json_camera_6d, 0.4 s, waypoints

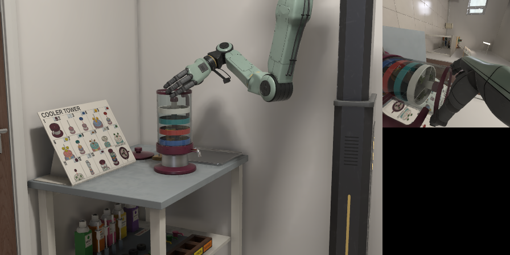R -60 -143 2128, -80 54 28, -22 17 -96, 115, tips 20 -21 143, 28 132 146, 5 132 148, -16 125 146. Camera 548, -1 -98 -17
{"arm": {"position": [-0.060, -0.143, 2.128], "rotation": [0.564, 0.826, 0.023, -0.217, 0.175, -0.960], "gripper": 0.115, "thumb": [0.020, -0.021, 0.143], "index": [0.028, 0.132, 0.146], "middle": [0.005, 0.132, 0.148], "ring": [-0.016, 0.125, 0.146]}}

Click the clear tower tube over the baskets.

{"arm": {"position": [-0.060, -0.143, 2.126], "rotation": [0.562, 0.827, 0.021, -0.222, 0.175, -0.959], "gripper": 0.115, "thumb": [0.017, -0.005, 0.146], "index": [0.025, 0.111, 0.151], "middle": [0.007, 0.118, 0.150], "ring": [-0.016, 0.125, 0.146]}}
